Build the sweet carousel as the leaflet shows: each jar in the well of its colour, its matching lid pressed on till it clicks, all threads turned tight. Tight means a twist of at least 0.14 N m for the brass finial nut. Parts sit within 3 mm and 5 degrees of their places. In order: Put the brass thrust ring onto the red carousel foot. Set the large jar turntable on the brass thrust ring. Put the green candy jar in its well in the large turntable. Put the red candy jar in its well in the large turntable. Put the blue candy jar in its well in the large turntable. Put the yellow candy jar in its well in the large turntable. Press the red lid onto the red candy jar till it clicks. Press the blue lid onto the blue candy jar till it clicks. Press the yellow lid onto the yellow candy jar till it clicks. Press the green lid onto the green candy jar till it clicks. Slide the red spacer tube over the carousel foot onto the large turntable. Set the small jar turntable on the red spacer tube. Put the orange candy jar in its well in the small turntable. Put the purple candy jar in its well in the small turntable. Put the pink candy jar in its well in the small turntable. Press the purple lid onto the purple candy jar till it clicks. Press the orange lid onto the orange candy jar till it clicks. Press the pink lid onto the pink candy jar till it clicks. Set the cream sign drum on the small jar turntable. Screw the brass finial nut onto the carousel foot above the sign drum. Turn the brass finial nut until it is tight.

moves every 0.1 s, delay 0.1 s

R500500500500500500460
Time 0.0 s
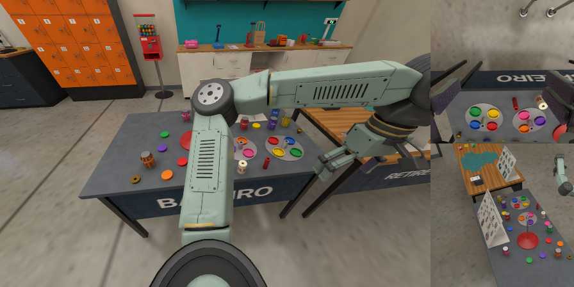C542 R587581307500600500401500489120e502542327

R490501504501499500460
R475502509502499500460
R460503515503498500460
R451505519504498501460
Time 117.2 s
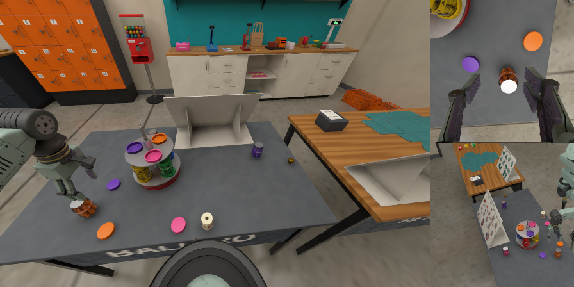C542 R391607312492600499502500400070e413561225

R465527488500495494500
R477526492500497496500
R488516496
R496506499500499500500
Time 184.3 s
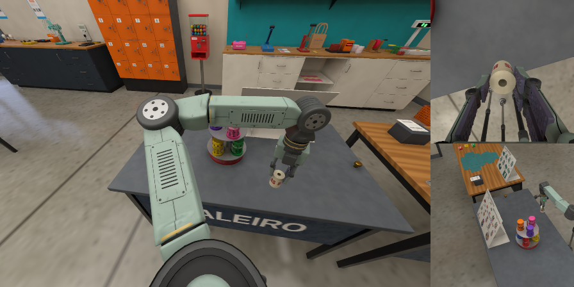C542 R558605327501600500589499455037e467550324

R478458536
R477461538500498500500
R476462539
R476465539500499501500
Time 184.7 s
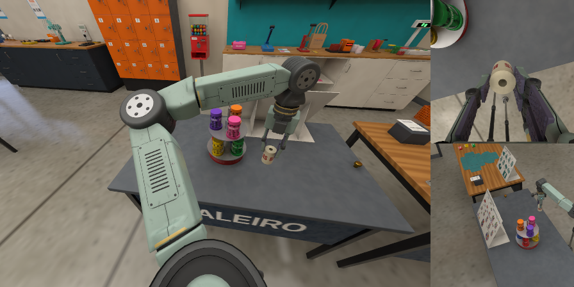C542 R549587341500600500591499457037e463545320

R476465540500498501500
R476465540
R476466540501498500500
R475467542
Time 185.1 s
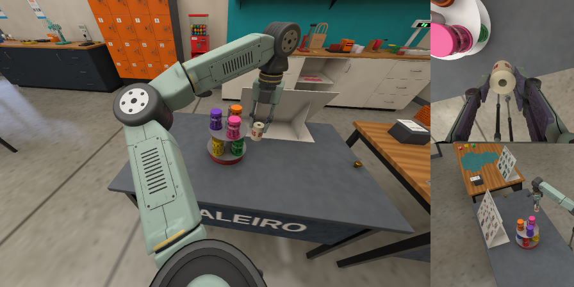C542 R539572357500600499591499459037e463541318

R474471543501498501500
R473474544501498501500
R473481546
R471488548501498501500
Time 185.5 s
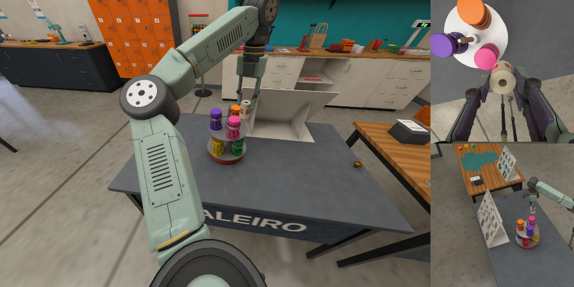C542 R528559375500600499592499462037e469537319

R475498542501498501500
R480504533
R489505519502499501500
hold
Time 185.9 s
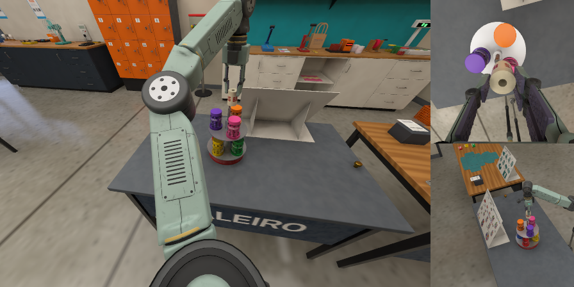C542 R518557391501600498593499463037e478536322

hold
hold
hold
hold
R500507501
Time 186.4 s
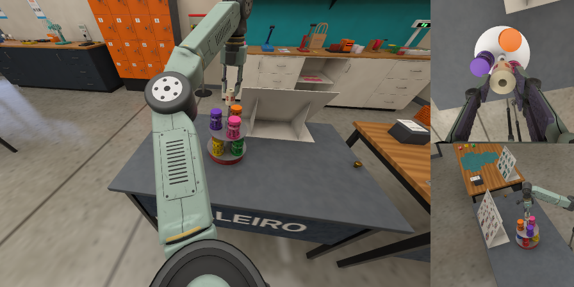C542 R517557393500600500593500464037e478537322

R499513502
R499517501
R499516500
R500518500
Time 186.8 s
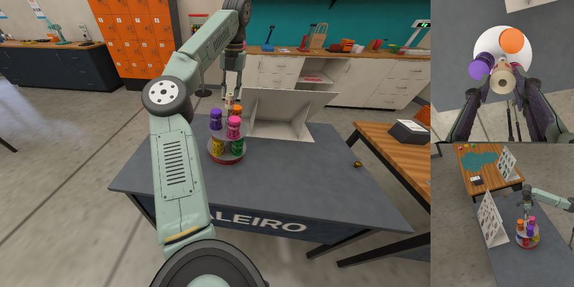C542 R517563393500600500593500464037e476539322

R500522500
R500529500
R500531500
R500526500
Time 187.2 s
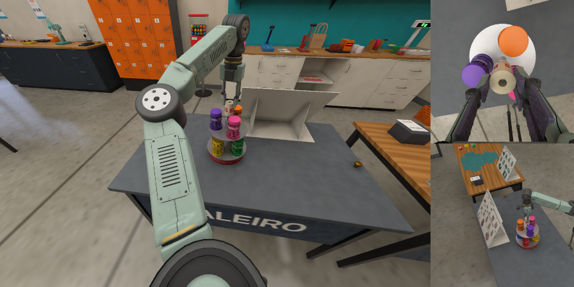C542 R517573393499600500593500464037e471543323

R500517500
R500508500
hold
hold
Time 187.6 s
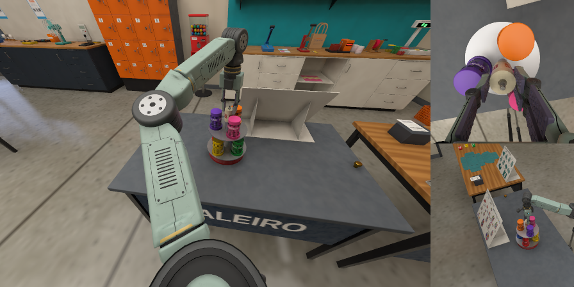C542 R517579393500600500593500464037e468547323

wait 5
R500500499500500500515
hold
R500500500
hold
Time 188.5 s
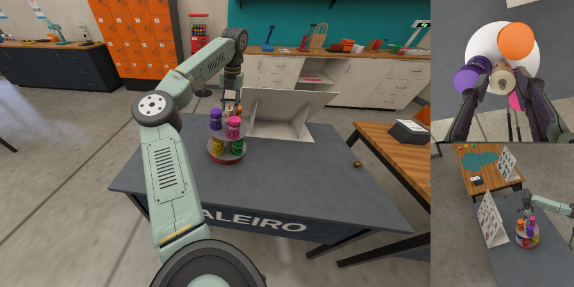C542 R517579393500600500593500464048e468547323

hold
hold
R500491500
R501475500
R512465496500498500494
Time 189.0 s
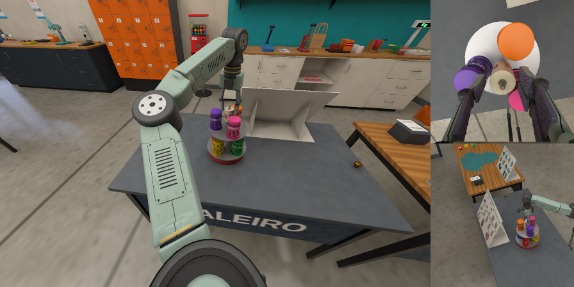C542 R517578393500600500593500464053e468546323

R530466491500494500500
R546482487500491500500
R551503486500490500500
R551521486500490500500
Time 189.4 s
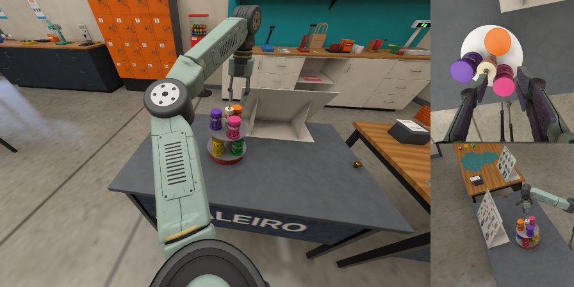C542 R527566390500600500596500471046e478540324

R548531486500490500500
R547535487500491500500
R543537488500492499500
R541541488500492499500
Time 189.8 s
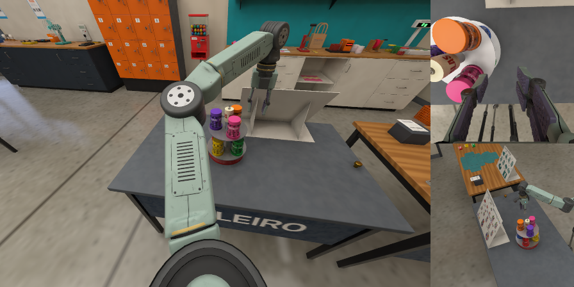C542 R547576385499600500599501485047e484543327

R536544489500493500500
R530544491500494500500
R520541495500496499500
R508528498500498499500
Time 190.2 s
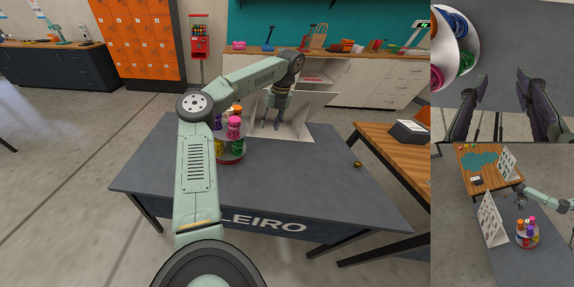C542 R562594380499600500600501495047e490551330

R502513499
hold
hold
hold
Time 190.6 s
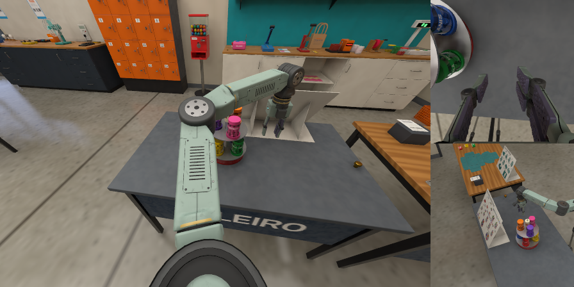C542 R565602380500600500600500496047e490554331

B503498498
B509492491
B518483480
B527473470
B534466463
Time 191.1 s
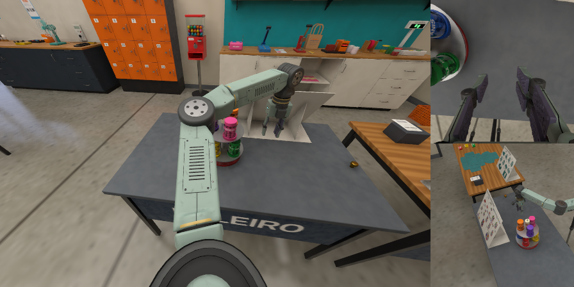C542 R565601380500600500600500496046e490554332

B538461458
B539460456
B538461456
B535465460
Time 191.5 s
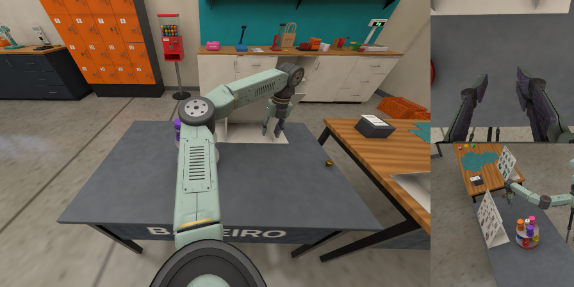C542 R565602380500600500600500496046e490554331

B529471467
B522478475
B512487486
hold
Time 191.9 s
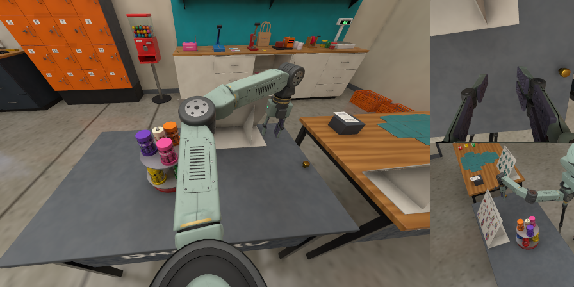C543 R565602380500600500600500496047e489554331

hold
hold
hold
hold
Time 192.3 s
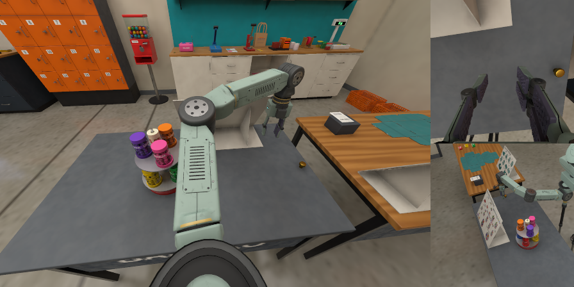C542 R565601380500600500600500496046e490554332

hold
hold
R513505496500497500500
R527511492500495500500
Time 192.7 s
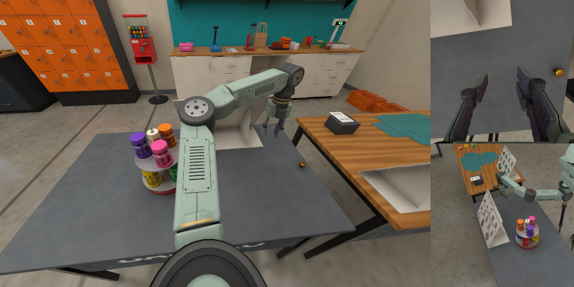C542 R565602380500600500600500497047e490554331

R540518488500493500500
R545521488500491500500
R548523487500490500500
R546523487500490500500
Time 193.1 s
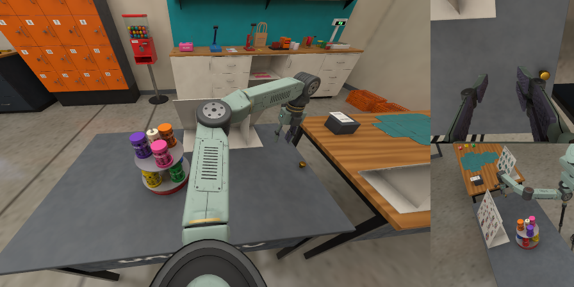C542 R581609375500600499600500508047e500557333

R546524486501491500500
R547525486501491499500
R545527487500491500500
R542529488500492500500
